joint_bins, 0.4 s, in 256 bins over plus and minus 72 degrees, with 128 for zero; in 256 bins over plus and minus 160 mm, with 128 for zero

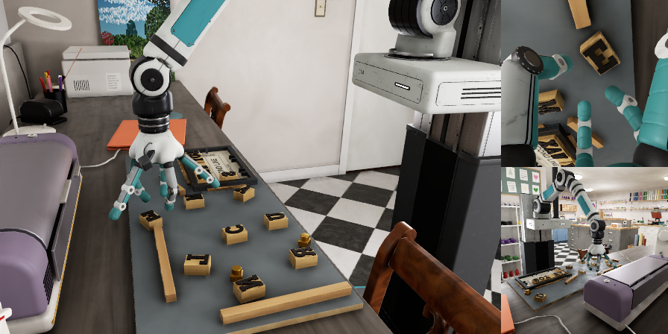R joints -8 56 84 0 40 72, 657 87 63, -1 -1 -100, 44 -90 0, 51, tips 0 -34 147, 111 -36 131, 20 27 147, -20 27 146, -112 -37 129. Torso joints 762. Base. Camera 622 858 436, -18 -91 -37, -98 19 1

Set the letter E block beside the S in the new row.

126 131 122 129 130 136 83 128 128 128 128 128 128 128 128 128 128 128 128 128 128 128 128 128 128 128
